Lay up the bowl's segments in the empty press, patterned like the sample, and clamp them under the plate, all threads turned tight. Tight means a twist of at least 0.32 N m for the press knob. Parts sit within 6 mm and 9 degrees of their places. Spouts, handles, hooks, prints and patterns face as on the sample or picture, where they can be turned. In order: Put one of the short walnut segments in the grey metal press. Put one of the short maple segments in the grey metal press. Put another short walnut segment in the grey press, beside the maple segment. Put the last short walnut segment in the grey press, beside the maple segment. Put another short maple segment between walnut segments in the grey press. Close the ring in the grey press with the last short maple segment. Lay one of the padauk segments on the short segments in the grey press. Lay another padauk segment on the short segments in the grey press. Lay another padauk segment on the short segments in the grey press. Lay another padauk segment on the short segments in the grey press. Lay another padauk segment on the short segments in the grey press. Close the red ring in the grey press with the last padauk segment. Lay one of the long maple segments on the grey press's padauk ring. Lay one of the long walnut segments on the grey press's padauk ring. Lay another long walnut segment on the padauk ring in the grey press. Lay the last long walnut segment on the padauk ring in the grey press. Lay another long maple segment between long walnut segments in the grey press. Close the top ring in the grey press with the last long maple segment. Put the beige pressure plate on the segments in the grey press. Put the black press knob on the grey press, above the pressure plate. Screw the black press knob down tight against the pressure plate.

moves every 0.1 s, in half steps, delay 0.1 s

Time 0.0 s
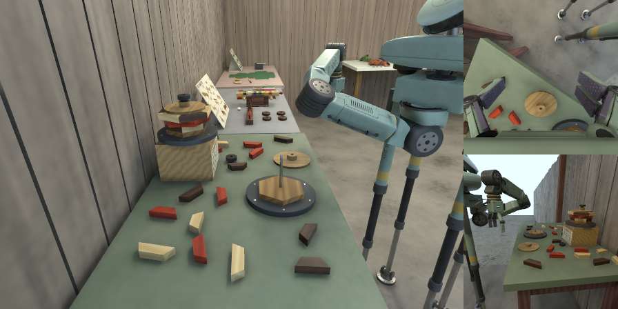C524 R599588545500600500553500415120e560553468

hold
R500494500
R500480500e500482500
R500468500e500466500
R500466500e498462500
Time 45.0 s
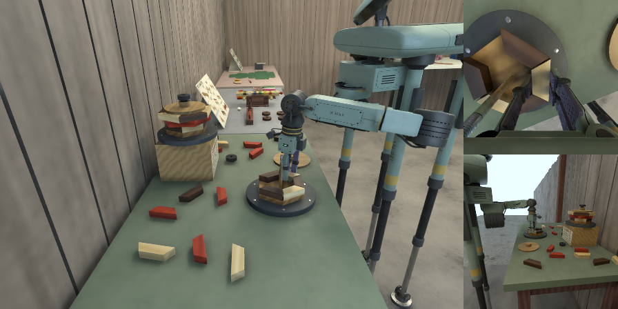C524 R541616463497600502556500583029e626566428

hold
R500502500500500500518
hold
hold
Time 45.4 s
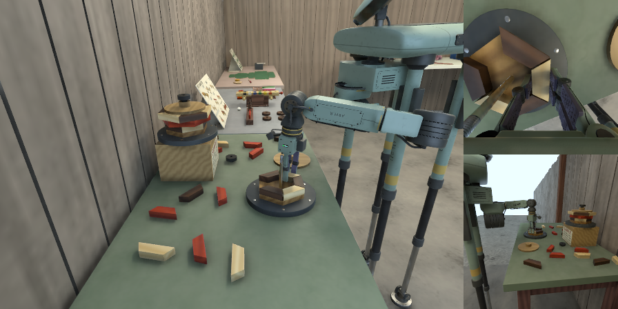C524 R541616463497600502556500583036e626566428

hold
hold
hold
R500486500499500498500
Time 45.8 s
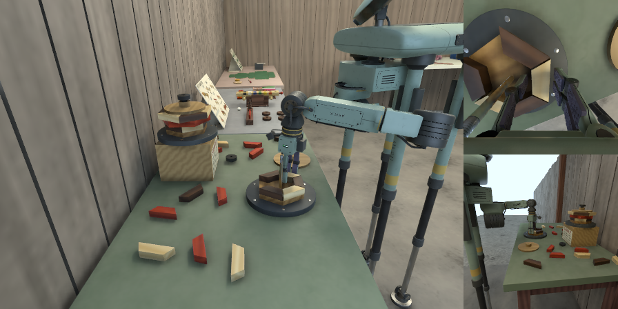C524 R541616463497600502556500583047e626566428

R500462500496500495500
R492450513496504493500
R475456538497512497500
R461474560499518498500
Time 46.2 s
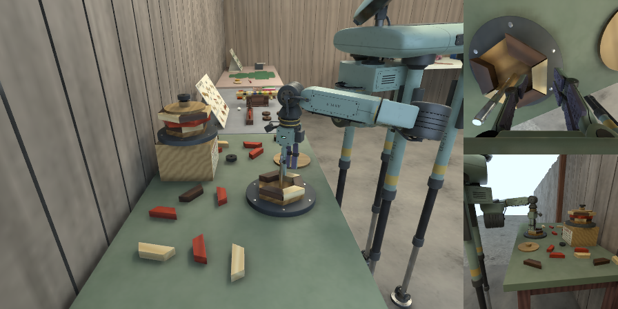C524 R539608467500600500560500580047e620559428

R451492573500520500500
R455510568500518500500
R465520552500514500500
R477520533501510502500
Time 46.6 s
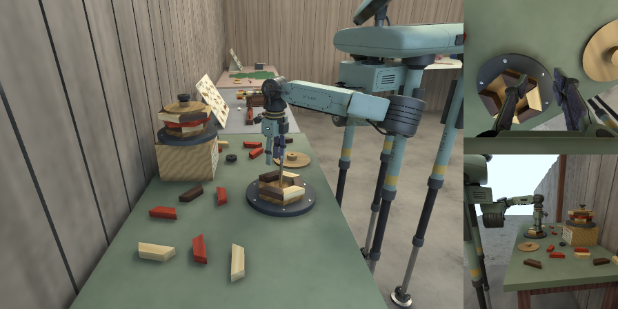C524 R530608481501600499570500572047e602556428

hold
hold
hold
R500500500
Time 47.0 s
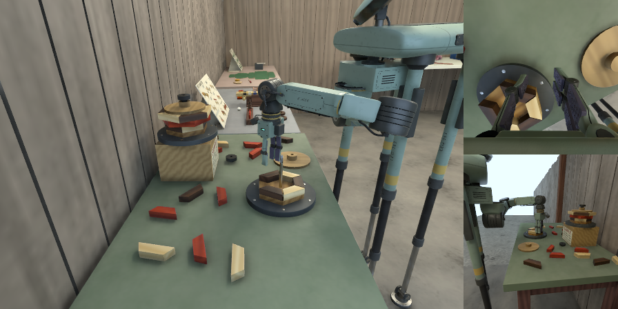C524 R528610483500600500571500570047e600557428

B501500500
B510501501
B524502501
B536502501
B539502502
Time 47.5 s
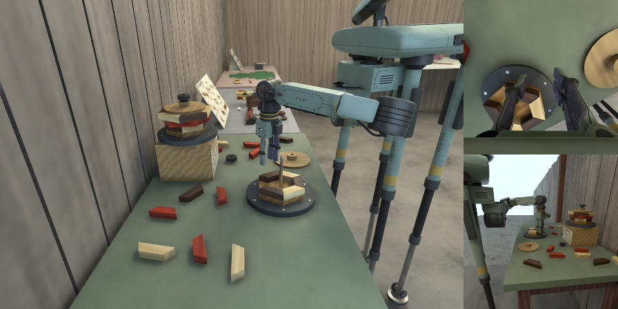C524 R523609480499600500571501570047e592557425

B531502502
B514501501
hold
hold
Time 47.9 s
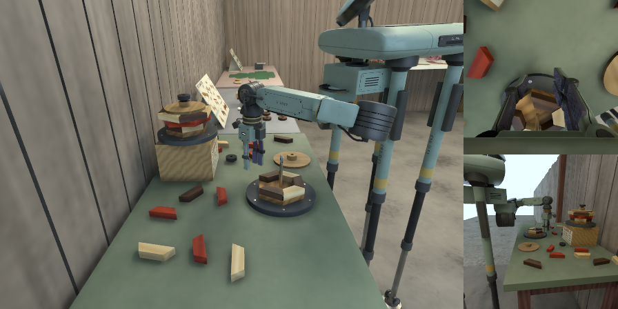C524 R512610476500600500571500571047e585557422

hold
hold
hold
hold
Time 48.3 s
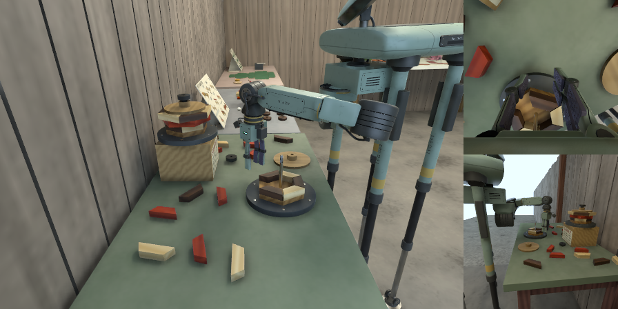C524 R513610476500600500571500571047e585557423

R489500525500506500500
R477500552500512500500
R471498577500518500500
R474496593500522500500
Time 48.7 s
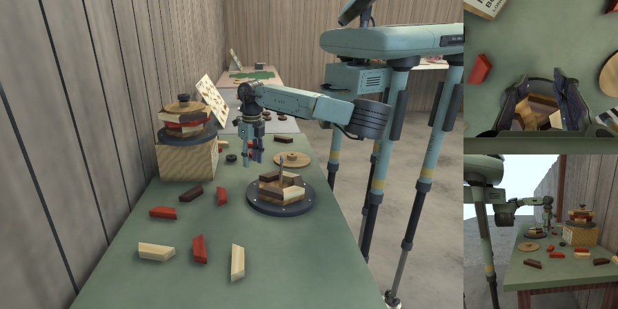C524 R510610484500600500575500566047e575555425

R476496600500524500500
R479494604500526500500
R479494602500524500500
R479496602502524499500
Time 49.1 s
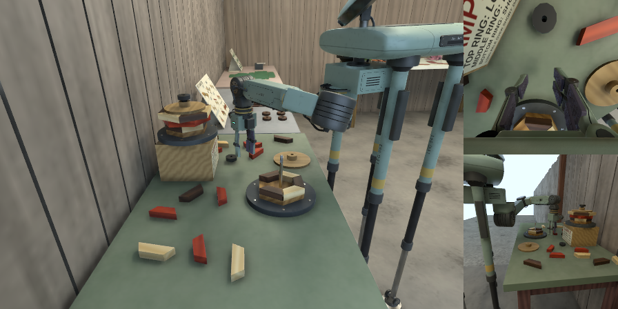C524 R505608506500600499586500551047e554551434

R475496603502524499500
R469496599503524501500
R465498600501524502500
R460500597501524502500
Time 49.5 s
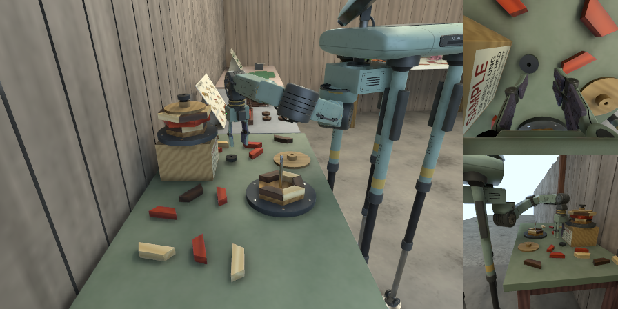C524 R499608528500600500594500535047e534549449

R454502591501524502500
R448502591502524499500
R440504587502524499500
R434506581501524502500
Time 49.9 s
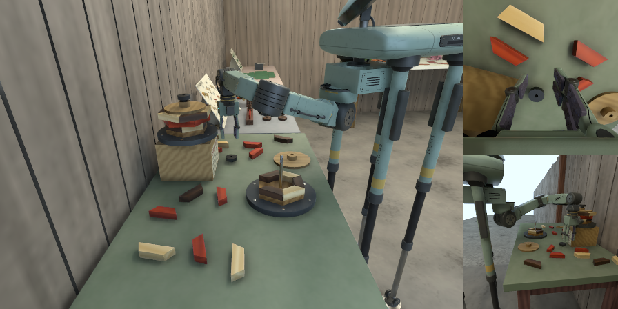C524 R488608548501600499598499517047e519550467

R428508576501524502500
R424512569501524502500
R416514565501526502500
R416514559501524502500
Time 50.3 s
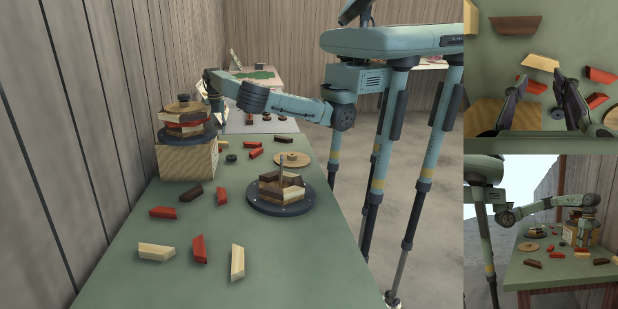C524 R473610565501600499600499499047e510554486

R411516555503524503500
R407520551501524504500
R409522549501524502500
R411524548501524502500
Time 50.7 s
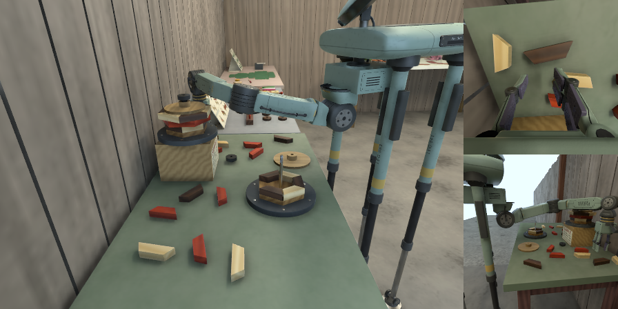C524 R454614577501600500598499481047e505560507

R425524541501520504500
R448520534501516504500
R470512518
hold
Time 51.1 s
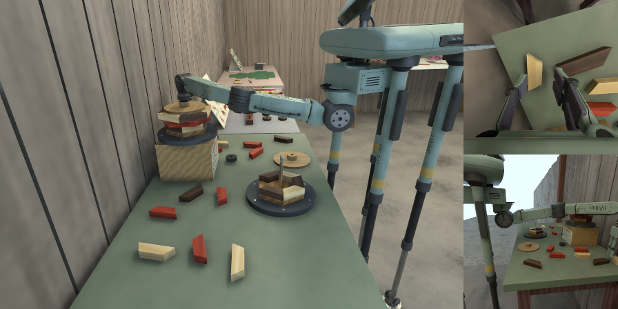C524 R440618587501600500594499467047e506565525

hold
R497500497
hold
hold
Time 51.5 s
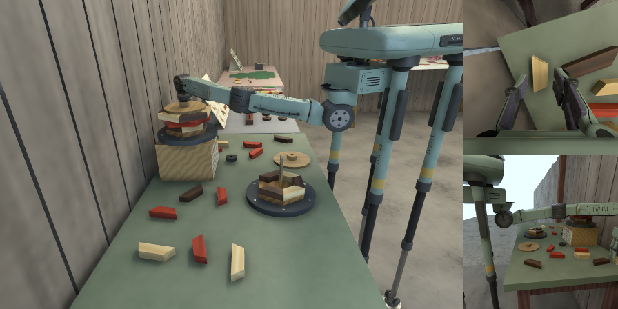C524 R440618586500600500594500467047e505565525

R499518498
R499534498
R500534500
R500524500
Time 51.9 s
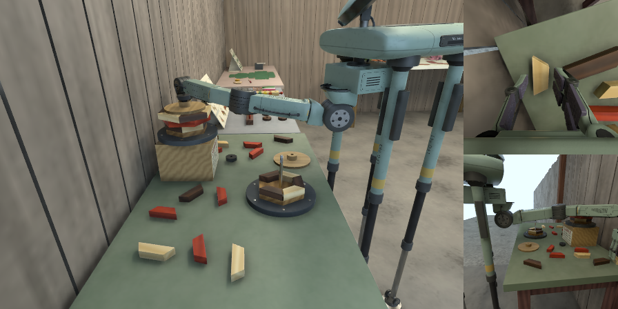C524 R439623586500600500594500467047e505568524

R500512500
hold
hold
hold
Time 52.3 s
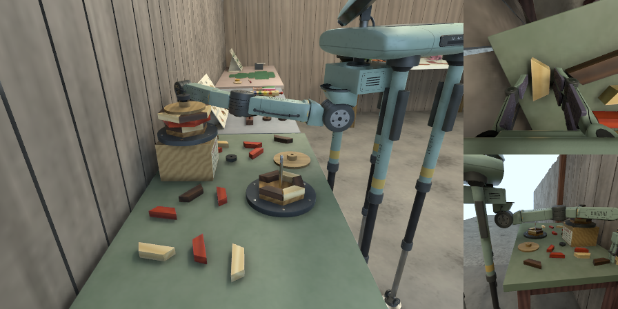C524 R439625586500600500594500467048e505568524

hold
hold
R498498501
hold
R501500502
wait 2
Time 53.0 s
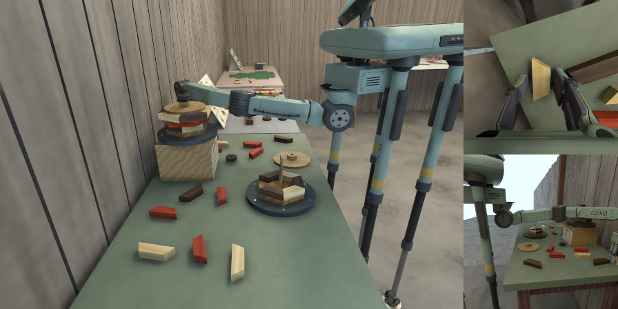C524 R439625586500600500594500467047e505568524

R500500500500500500474
hold
hold
hold
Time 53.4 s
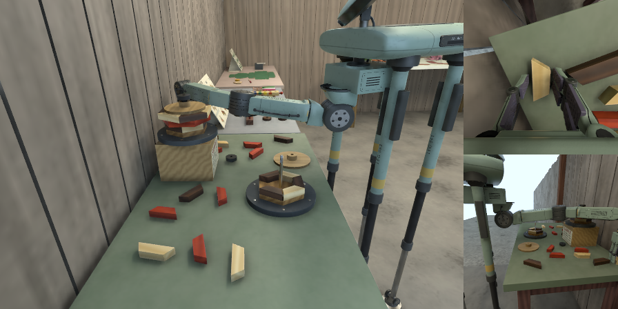C524 R439625587500600500594500467038e505568524

hold
hold
hold
hold
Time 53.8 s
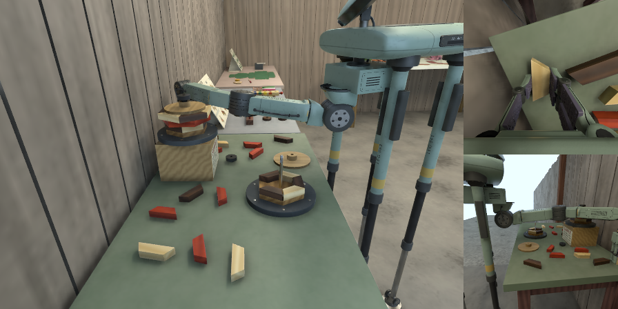C524 R439625587500600500594500467029e505568524

R500496500
R500474500
R505450496
R532450477500498500500
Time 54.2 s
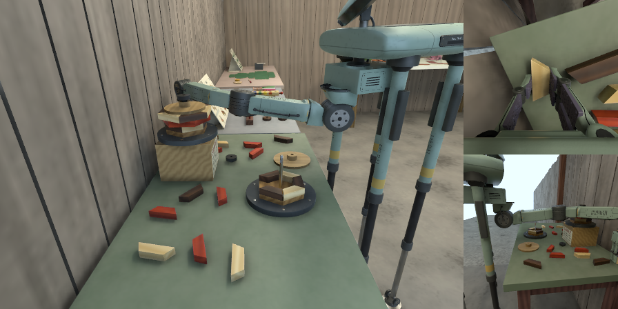C524 R439621586500600500594500467029e505566524

R563464454499496498500
R584474443499496498490
R597480443499496498500
R599484442499494498500
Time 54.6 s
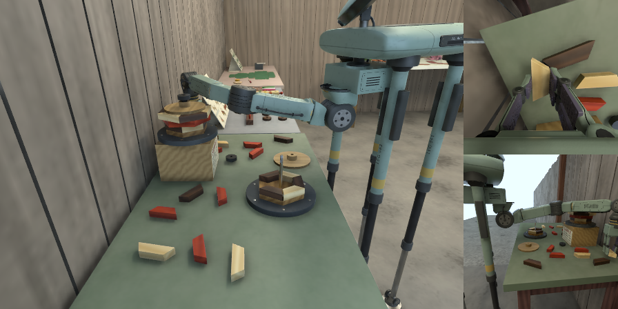C524 R454614577499600500595501469029e506559500

R594486440499494496500
R591488432501494496500
R588490427501494496500
R581490421
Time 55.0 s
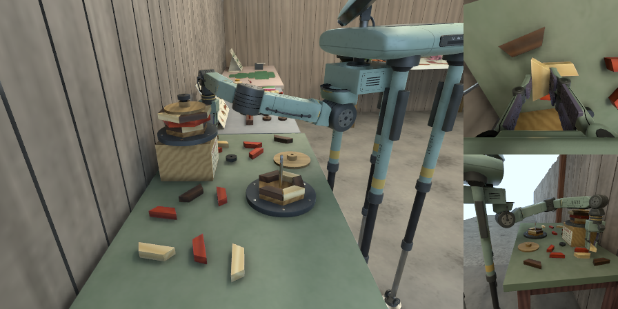C524 R474611563499600500596501473029e513555478

R576490416499496498500
R567492410499494498500
R562492406499494496500
R556492402499494496500
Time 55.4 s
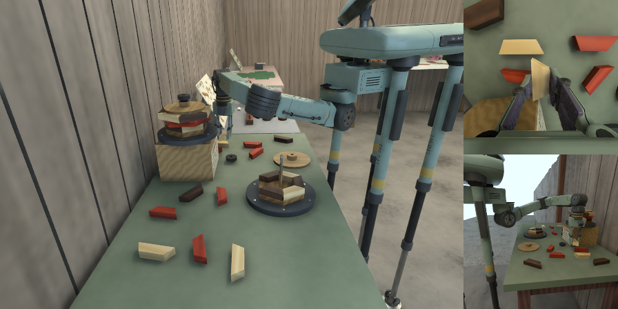C524 R489609545499600500597501477029e524552458

R550494397499494498500
R545494393499494498500e581516414
R538496393499496498500
R531496391499496498500
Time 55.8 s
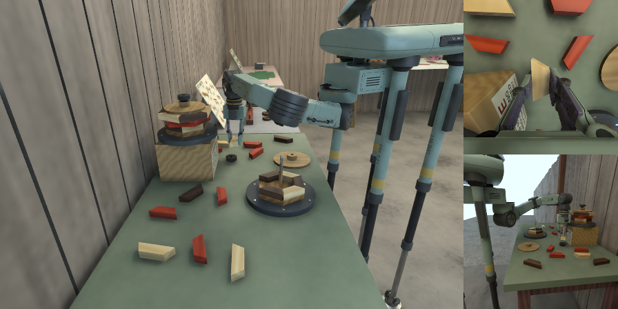C524 R500607523499600500598501481029e542555440

R529496389499494498500
R525496391499494498500
R521498390499494498500
R518500389
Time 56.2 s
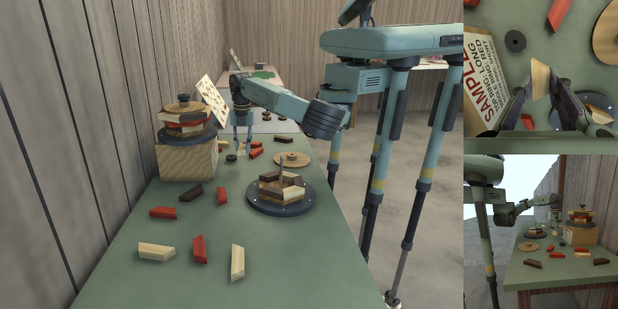C524 R506607499500600500599500485029e563560427

R516500387498496501500e603492473
R516500387498494501500e601482481
R518500389498494501500
R523506389498494501500e583514490
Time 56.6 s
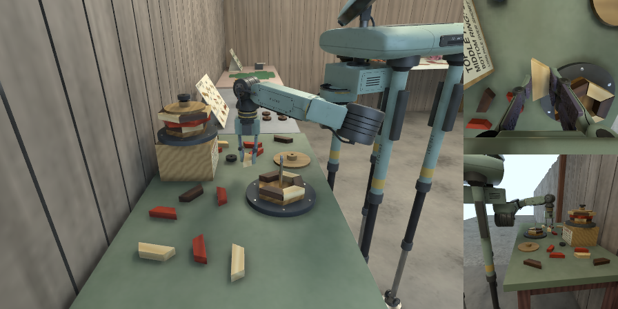C524 R509606474500600500599500488029e584560422

R529508396e586490499
R538510422500496500500e580482505
R543510450e564500504
R529508478497498499500
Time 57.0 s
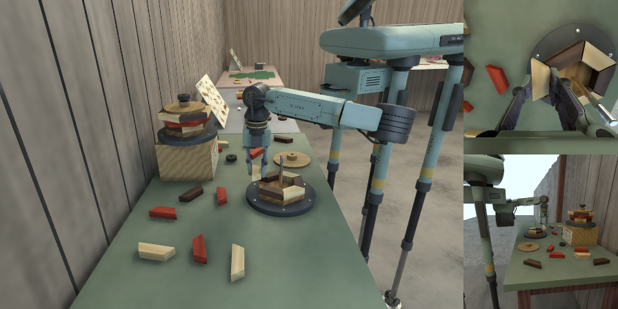C524 R517608455500600500600500492029e602560422

R510504492
hold
hold
R500518500
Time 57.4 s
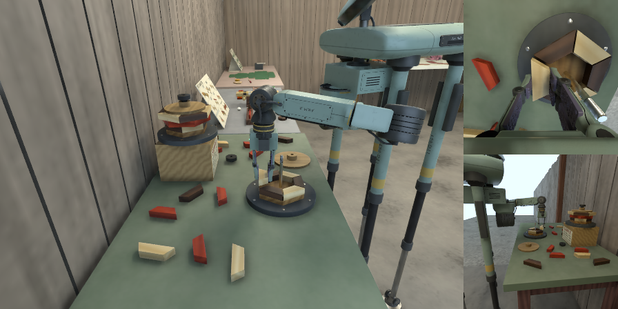C524 R519609453500600499600500492029e603560422

R500534500
R498532501503500501500
R500522500
R501512502
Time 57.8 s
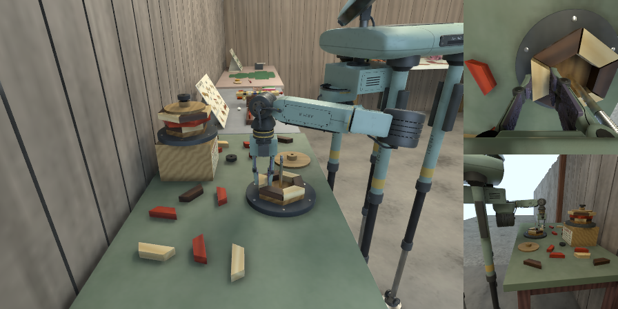C524 R519615453500600500600500492029e603564421

hold
R500500500
hold
R500500500500500500518
hold
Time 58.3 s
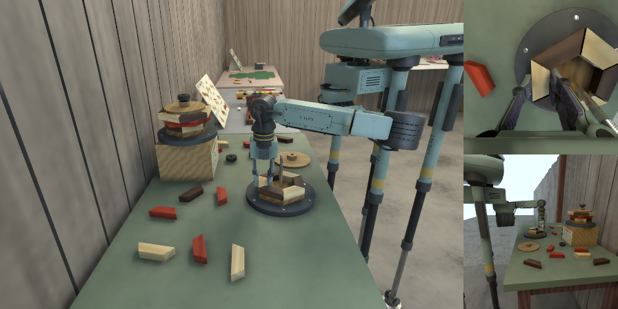C524 R519616453500600500600500492029e603564421

hold
hold
hold
hold
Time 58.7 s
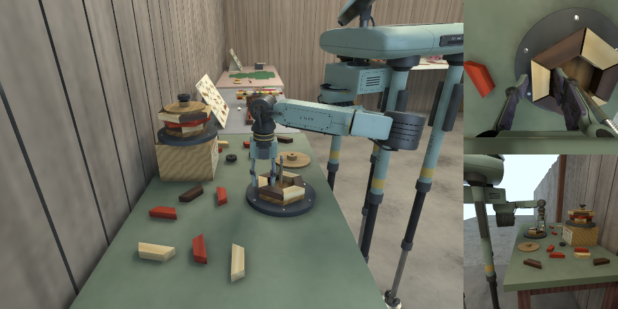C524 R519616453500600500600500492047e603564421

R500496500
R500476500
R496454499500498500500
R468454498500494500500
